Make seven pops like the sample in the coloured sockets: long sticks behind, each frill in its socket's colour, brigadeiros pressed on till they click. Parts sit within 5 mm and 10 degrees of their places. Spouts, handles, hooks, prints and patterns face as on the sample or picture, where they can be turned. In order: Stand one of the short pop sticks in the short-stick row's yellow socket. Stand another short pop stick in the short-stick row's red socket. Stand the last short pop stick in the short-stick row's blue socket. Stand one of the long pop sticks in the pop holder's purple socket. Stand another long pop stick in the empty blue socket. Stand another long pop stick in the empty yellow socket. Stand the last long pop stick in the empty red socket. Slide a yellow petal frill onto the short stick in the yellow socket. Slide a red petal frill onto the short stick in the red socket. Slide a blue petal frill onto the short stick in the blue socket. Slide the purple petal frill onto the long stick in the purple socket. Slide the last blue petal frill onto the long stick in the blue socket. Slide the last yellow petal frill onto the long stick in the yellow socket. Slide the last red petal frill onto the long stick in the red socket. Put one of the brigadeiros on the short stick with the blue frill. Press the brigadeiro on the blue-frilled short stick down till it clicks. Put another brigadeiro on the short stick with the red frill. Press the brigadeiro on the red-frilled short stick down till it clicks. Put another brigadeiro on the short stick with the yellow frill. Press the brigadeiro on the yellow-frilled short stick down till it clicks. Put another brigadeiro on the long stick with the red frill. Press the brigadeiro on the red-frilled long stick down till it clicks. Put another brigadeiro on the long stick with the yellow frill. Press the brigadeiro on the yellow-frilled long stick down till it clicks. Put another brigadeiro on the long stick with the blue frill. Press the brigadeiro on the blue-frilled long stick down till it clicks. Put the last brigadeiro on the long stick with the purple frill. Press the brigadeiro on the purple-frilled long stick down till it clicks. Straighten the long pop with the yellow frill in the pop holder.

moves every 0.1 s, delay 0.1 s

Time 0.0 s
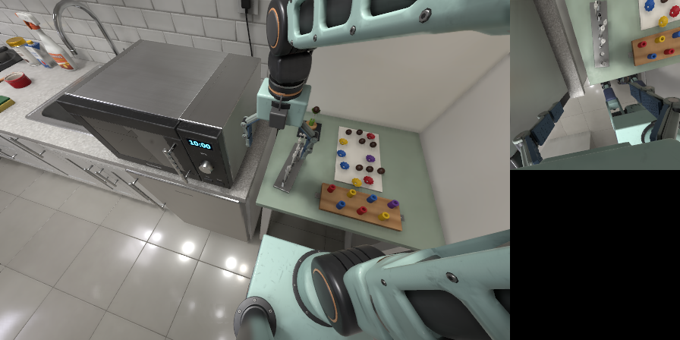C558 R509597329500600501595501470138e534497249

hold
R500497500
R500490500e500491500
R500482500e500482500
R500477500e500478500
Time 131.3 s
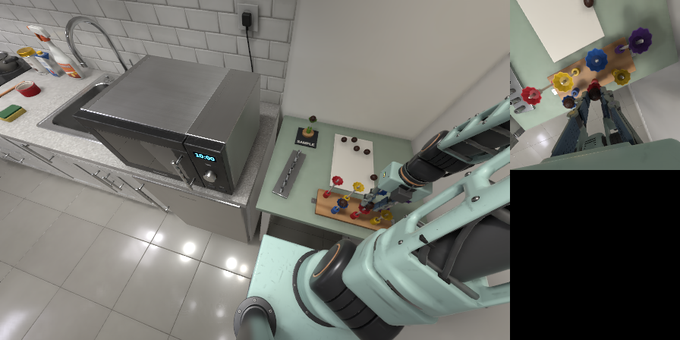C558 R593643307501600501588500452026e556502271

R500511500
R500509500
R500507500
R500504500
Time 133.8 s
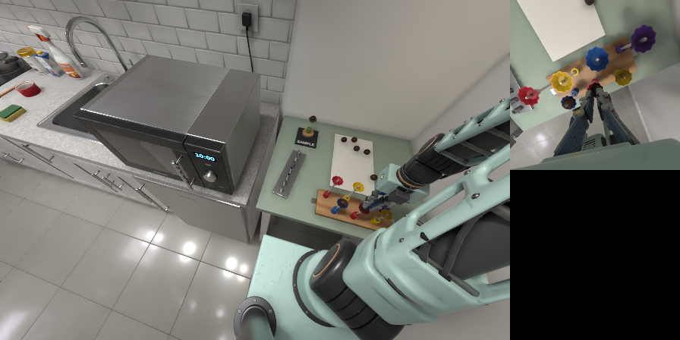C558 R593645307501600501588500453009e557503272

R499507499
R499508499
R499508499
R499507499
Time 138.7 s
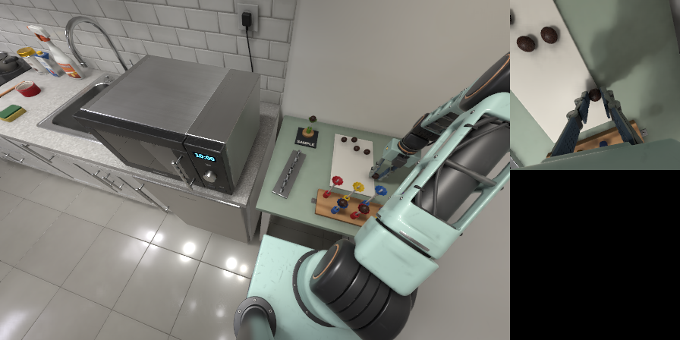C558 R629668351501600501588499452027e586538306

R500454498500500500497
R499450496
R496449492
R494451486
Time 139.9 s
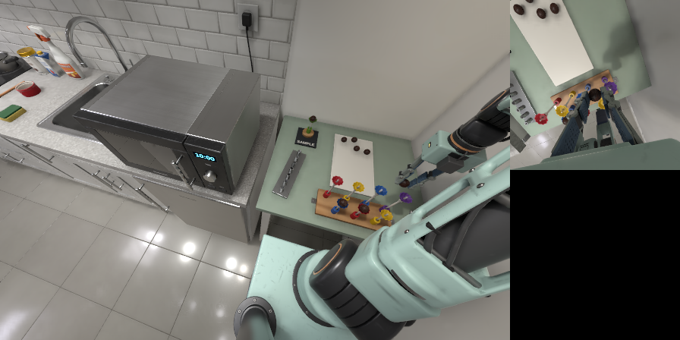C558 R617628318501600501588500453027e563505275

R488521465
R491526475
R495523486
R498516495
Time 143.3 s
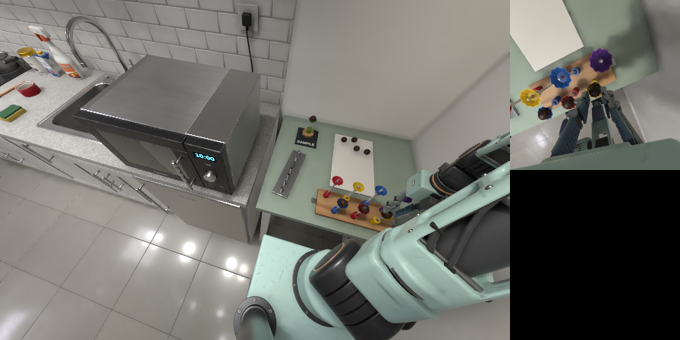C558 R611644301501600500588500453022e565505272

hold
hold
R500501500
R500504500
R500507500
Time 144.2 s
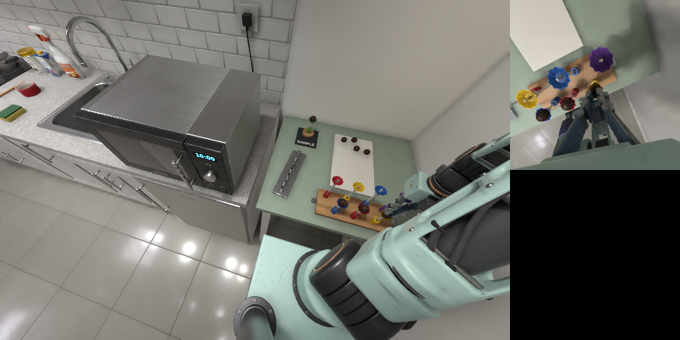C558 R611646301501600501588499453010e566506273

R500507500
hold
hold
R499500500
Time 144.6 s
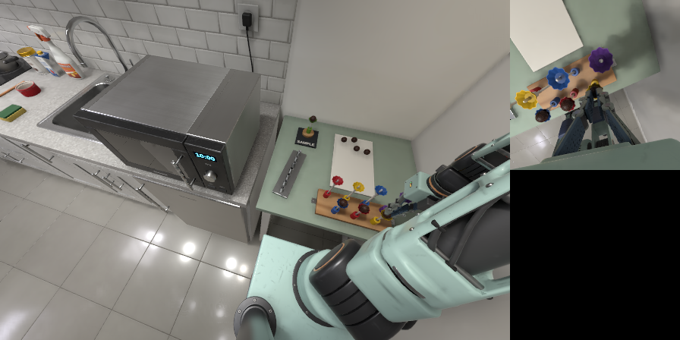C558 R611646302501600501588499453010e566506273

R500492500
R501477500
R501464502500500500528
R503465514
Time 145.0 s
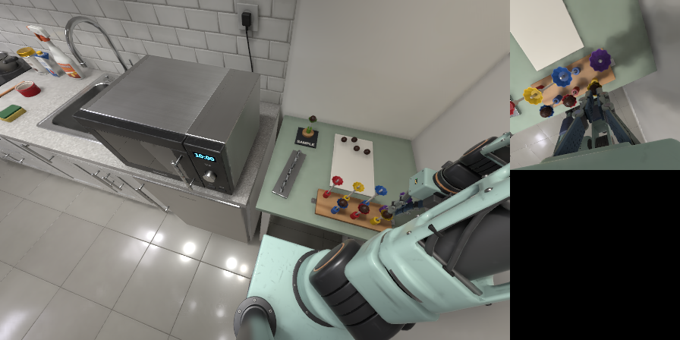C558 R611639301501600500588500453010e563504271

R507475528500501500500
R511490541500504500500
R513502548500507500500
R513509550500511500500
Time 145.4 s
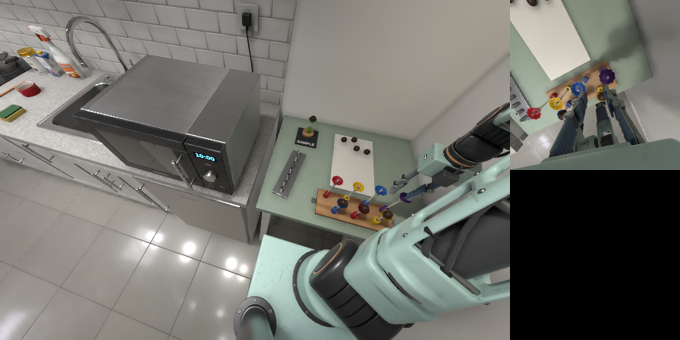C558 R615631315501600500586500449038e560504272

R513512550500514500500
R512513549501515500500
R512513549501515500500
R513514550501515499500
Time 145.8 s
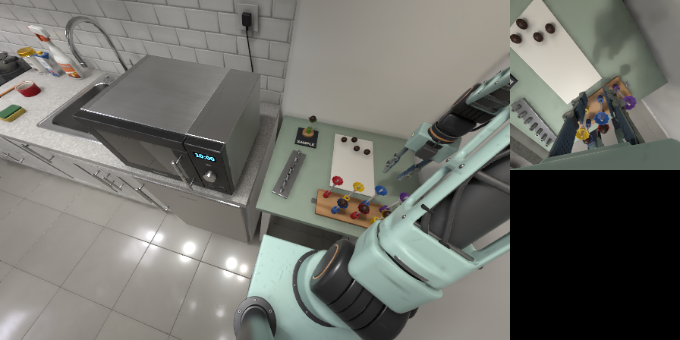C558 R621636340500600500572500430038e570515291

R513515549501515499500
R513516548501515499500
R513516546501514499500
R512517546501514500500
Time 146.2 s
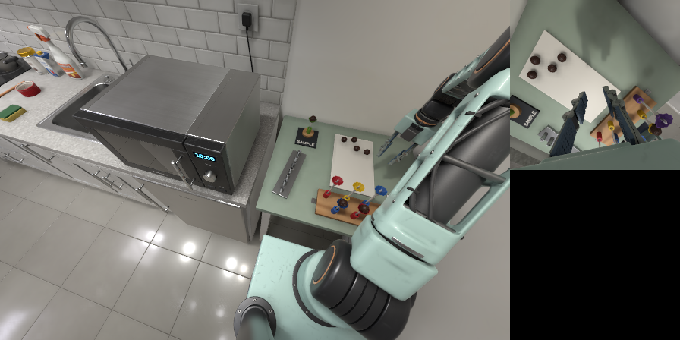C558 R626642358500600500557500418038e574525302

R512519545501514500500
R512521542501514499500
R511524540501513499500
R509527534501511499500
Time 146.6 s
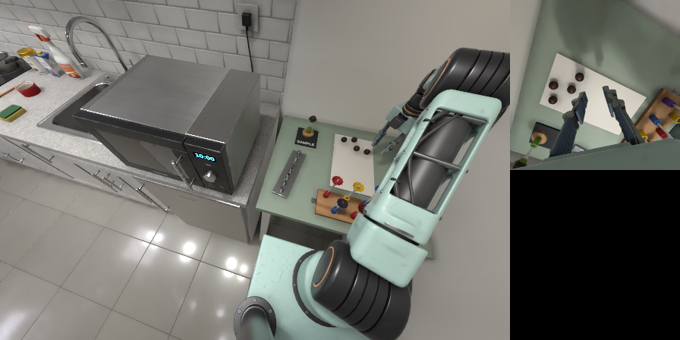C558 R632652380500600500536500407038e579548318

R508528526501507499500
R505523516501504499500
R503516507
R501507502
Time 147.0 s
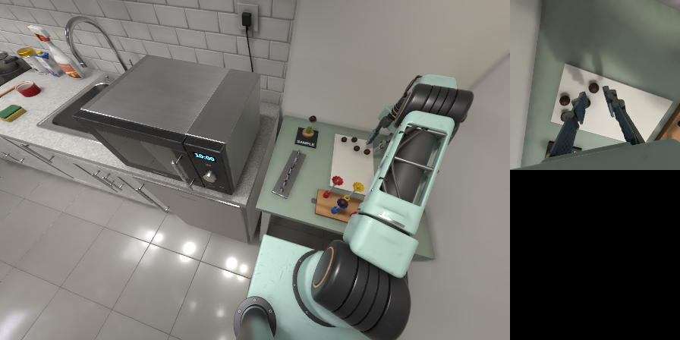C558 R634662387501600500529499404038e581562323

R501501500501500500500
hold
R500500500
hold
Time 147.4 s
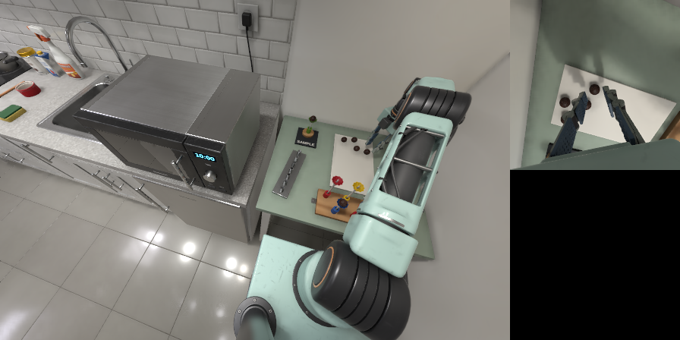C558 R634663387501600500528500404038e582562323

R500504501
R500509500
R500515500
R500517500
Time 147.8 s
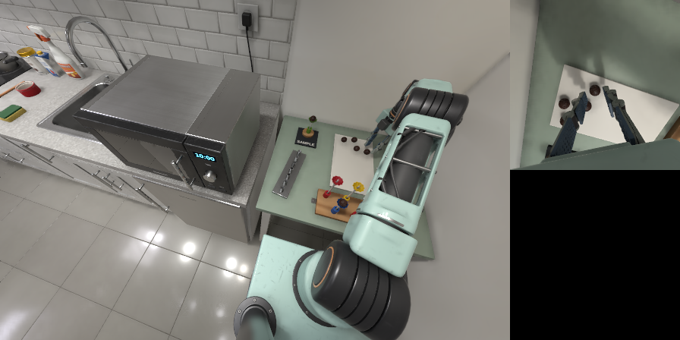C558 R634665388501600501529500404038e582563323

R500516500
R500511500
R500507500
R500503500
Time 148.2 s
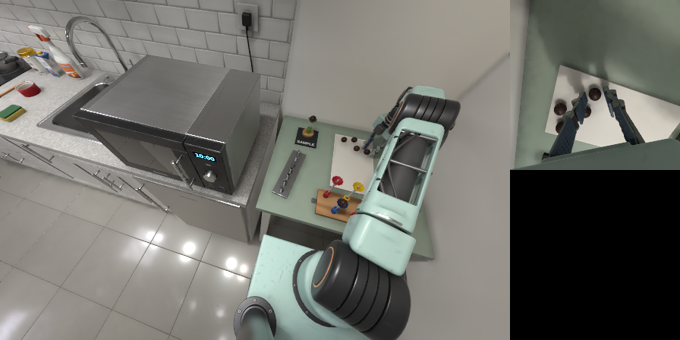C558 R634672388501600500529500404038e582568324

R500501500
hold
R500500500500500500487
hold
hold
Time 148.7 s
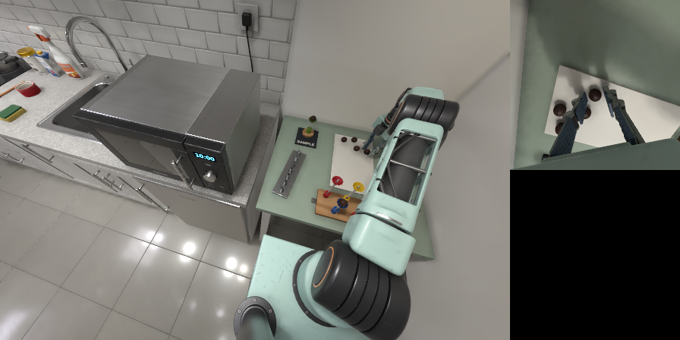C558 R634672388501600501529500404037e582568324

hold
R500500500500500500497
hold
R500499500
R500494500
R499486499
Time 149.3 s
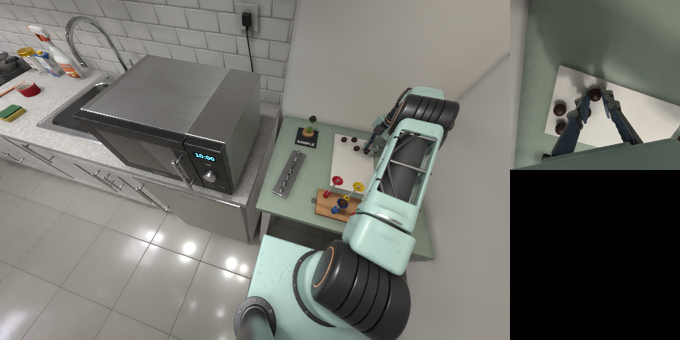C558 R634672388501600501529500404027e582568324

R493475494
R486466487
R477464478
R470468471
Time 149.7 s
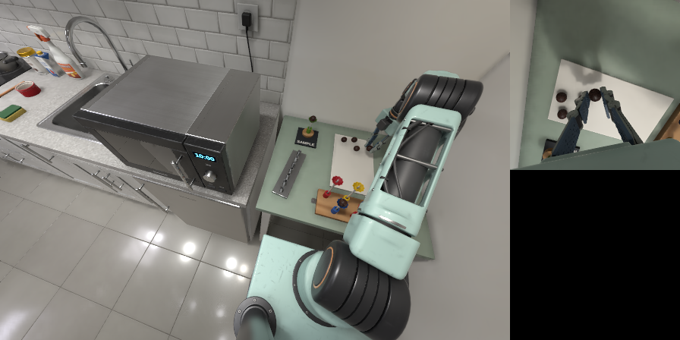C558 R628658382501600501528501404027e577550320

R466473467
R464477466e479453476
R463479465
R463481465
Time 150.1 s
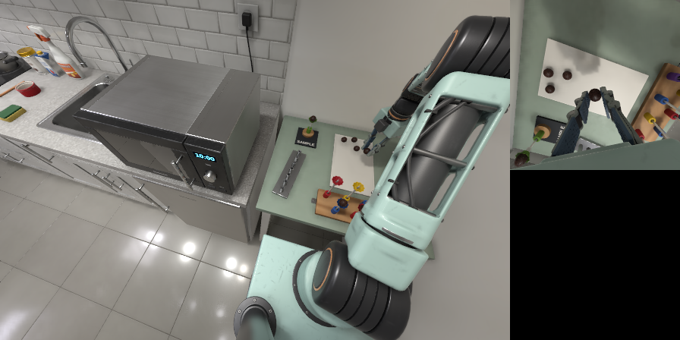C558 R612647367501600502528501404027e567528310

R463482465
R463483464
R463484464
R462484464
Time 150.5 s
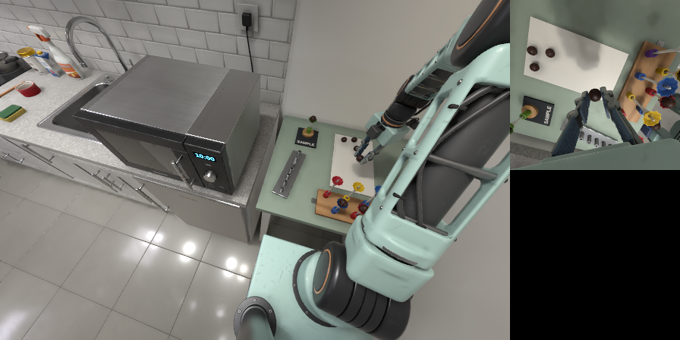C558 R598641354501600502528501404027e559516300

R463483464
R463483465
R465485467
R469486471
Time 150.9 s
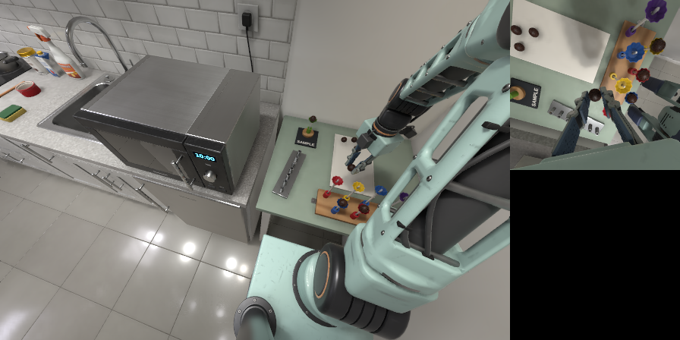C558 R580633337501600502528501404027e546503280

R478490479
R487494487
R494498495
hold
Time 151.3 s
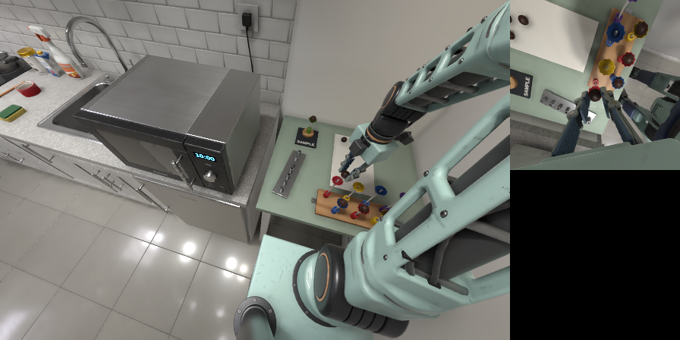C558 R573630330501600501528501404027e543500272

hold
hold
R498502500
R495505500
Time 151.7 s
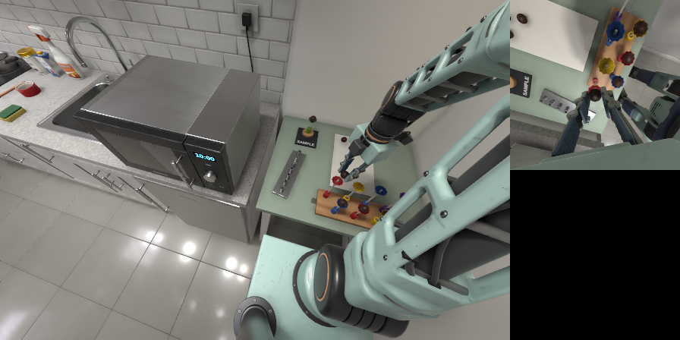C558 R572630330501600501528501404027e542500273

R494508499
R496509499
R498511500
R499512500
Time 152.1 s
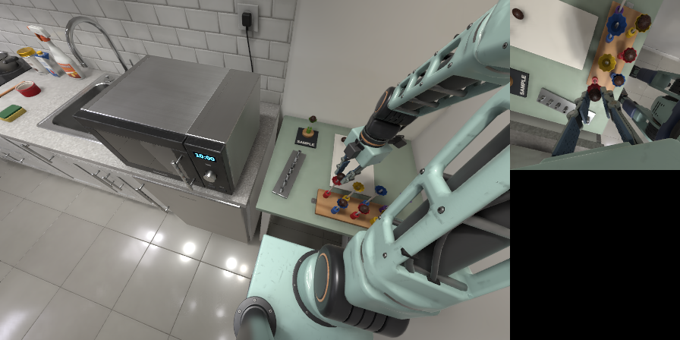C558 R571633330501600501528500404027e543501274

R500510500
R500508500
R500505500
R500503500500500500508
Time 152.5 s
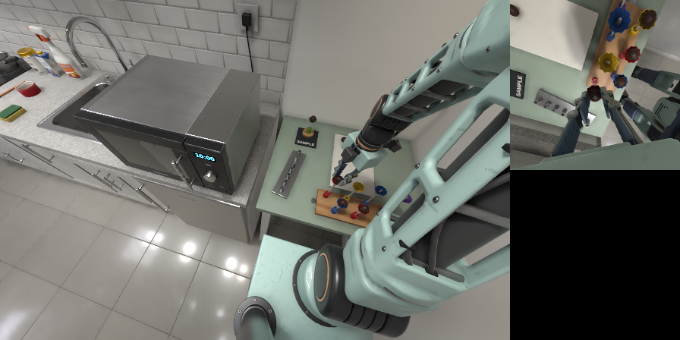C558 R571638330501600501528500404027e543502278

hold
hold
hold
R500499500
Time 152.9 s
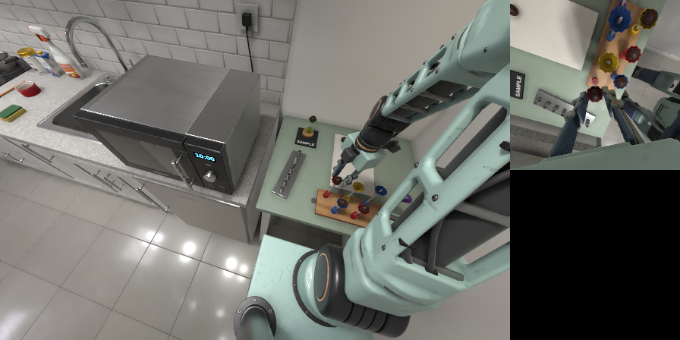C558 R571638330501600501528500404035e544502278

R500494499
R499489499
R499488500
R500490501
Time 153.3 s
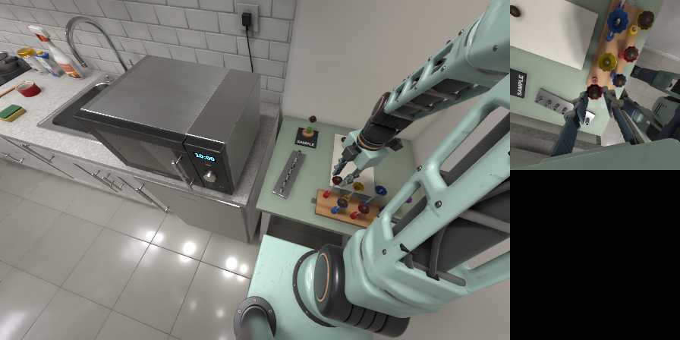C558 R570635330501600501528501404035e543501276

R500495500
R500498500
hold
R500500500500500500475
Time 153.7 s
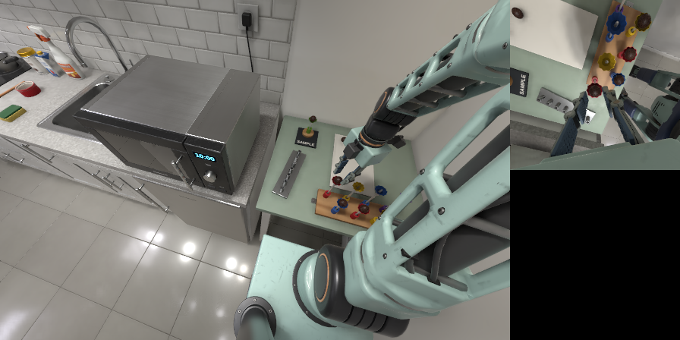C558 R570633330501600501528501404035e542501274

hold
hold
hold
hold
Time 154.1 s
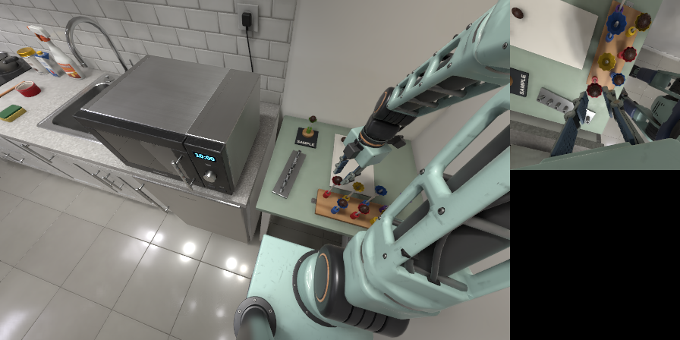C558 R570633330501600501528501404032e542501274

hold
hold
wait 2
R500503501
R500506500
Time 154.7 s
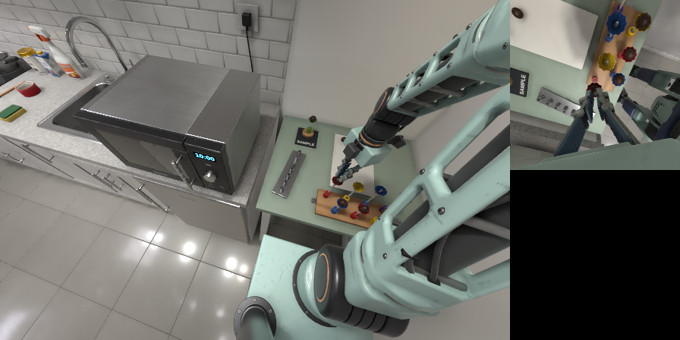C558 R570633330501600501528501404009e542501274

R500507500
R500507499
R500508499
R499508498
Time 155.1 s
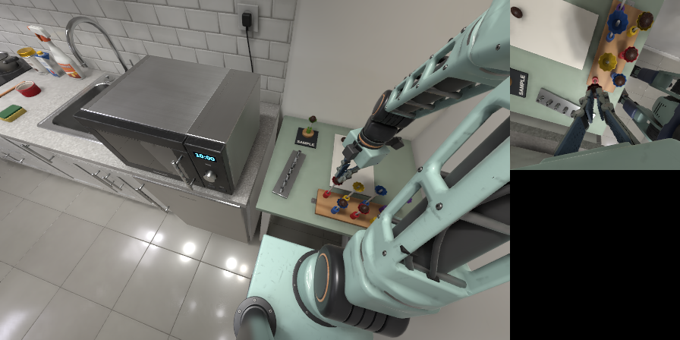C558 R571635330501600501528501404009e543501276

R499508499
hold
hold
R500507499
